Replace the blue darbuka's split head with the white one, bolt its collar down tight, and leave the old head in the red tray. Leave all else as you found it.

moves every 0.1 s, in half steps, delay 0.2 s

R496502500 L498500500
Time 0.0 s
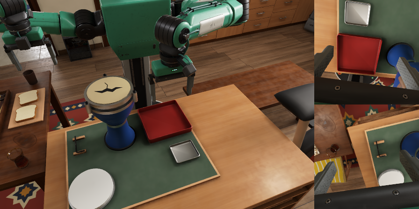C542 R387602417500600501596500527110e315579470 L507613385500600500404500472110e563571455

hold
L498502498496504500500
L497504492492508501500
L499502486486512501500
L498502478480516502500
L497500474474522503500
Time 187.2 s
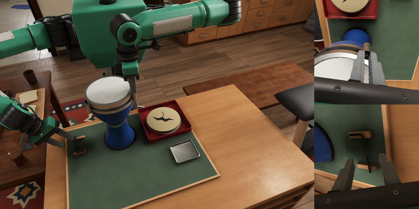C542 R399674387547587516418550472043e298600429 L474616397500600500516500401008e551565442

L498502502500614500500e521530503
L498502502500614500500
L496502503500614500500
L496502503500614500500e519528503
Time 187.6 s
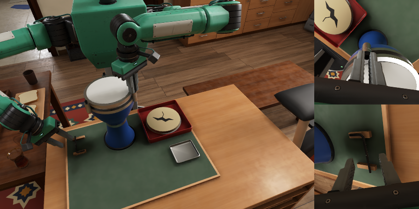C542 R400674387547587516418550472043e298601429 L474616397500600500430500428008e552571440

L496502503500614500500
L496502503500610500500
L496502503500596500500
L496502503500572500510
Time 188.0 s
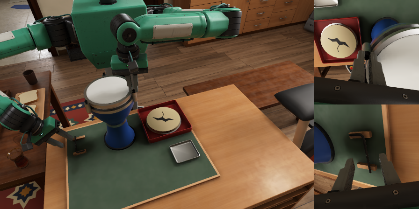C542 R400674387547587516418550472043e298601429 L475616397500600500400500504008e552576439

L496502503500516500509e518502512
L496502501502458500500
L498500500500416500500
L498500500500396498500
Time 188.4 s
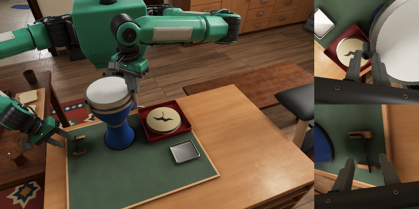C542 R400674387547587516418550472043e298601429 L474616397500600500413500548018e552579438

L498500500500388498500
L496500501500386500500e521480521
L496500503500386500500
L496500503500388500500
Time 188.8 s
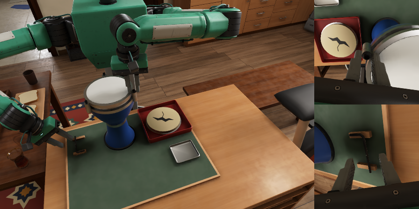C542 R400674387547587516418550472043e298601429 L475616397500600500400500491017e552575439

L496500501500388500500
L498500500500386500500e520478523
L498500500500386500500
L496500503500386500500
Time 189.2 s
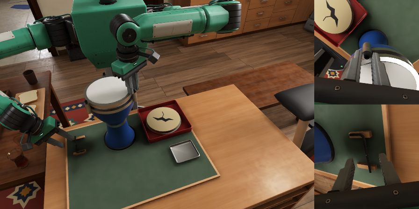C542 R400674387547587516418550472043e298601429 L474616398500600500439500421017e551570441

L496502503500386498500
L498502500500386498500e516474524
L498500500500388500500
L496498501500388500500
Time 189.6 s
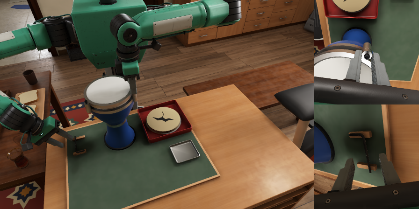C542 R400674387547587516418550472043e298601429 L474616397499600500518501402017e551564443

L496500503500386498500e514472524
L498500500500386498500
L498500500500386498500
L498502500500386500500e510472527
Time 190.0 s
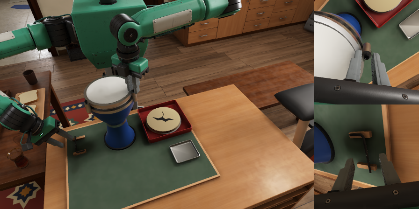C542 R400674387547587516418550472043e298601429 L474616397500600500590500456017e549557446

L496500501498388500500
L496498503500388498500
L496500503500386498500
L498502500500386500500e500466528
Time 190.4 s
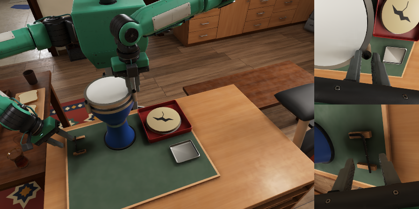C542 R400674387547587516418550472043e298601429 L475616397500600500593500536017e547550449

L498500500500386500500
L498498500500390500500
L496500503500404500500
L498500502500424498500
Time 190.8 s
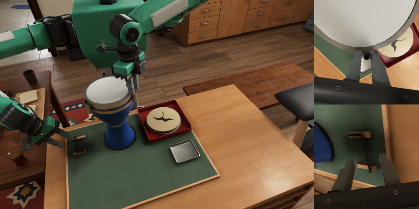C542 R400674387547587516418550472043e298601429 L474616397500600500545500589017e542542453

L498500500500456498500
hold
L496502501500498500500
hold
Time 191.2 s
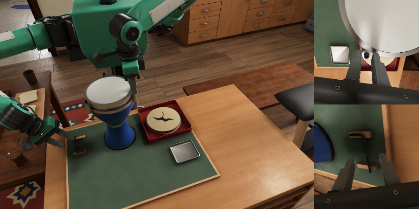C542 R400674387547587516418550472043e298601429 L475616397500600500483500599017e538536455

L498500500500506500483
L496500503500530500500
L496502503500558500500
L496502503500586500500
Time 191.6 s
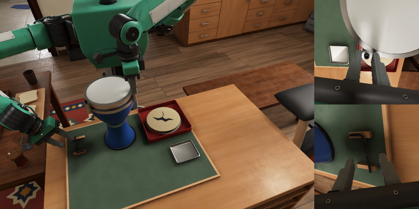C542 R400674387547587516418550472043e298601429 L475616397500600500482500598012e538536455

L496502503500606500500
L496502503500614500500e545544492
L496502503500614502500
L496502503500614502500
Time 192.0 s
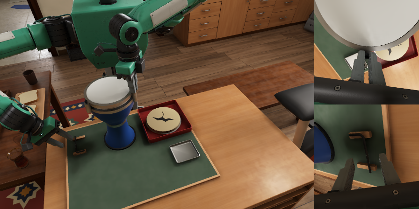C542 R400674387547587516418550472043e298601429 L475616397500600500538500593008e543543452

L496502503500614500500
L496502503500614500500e536540497
L496502503500614500500
L496502503502614500500
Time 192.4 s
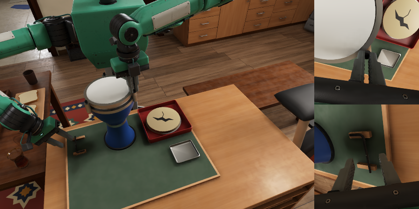C542 R400674387547587516418550472043e298601429 L475616397500600499594500534008e547551448

L496502503502614500500
L496502503500614502500e532540499
L496502503500614502500
L496502503500612500500
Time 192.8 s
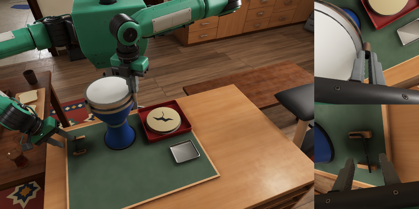C542 R400674387547587516418550472043e298601429 L474616397500600500588500453008e549558445

L496502503500612500500
L498502502500614500500e527534502
L498502502500614500500
L498502502500614500500
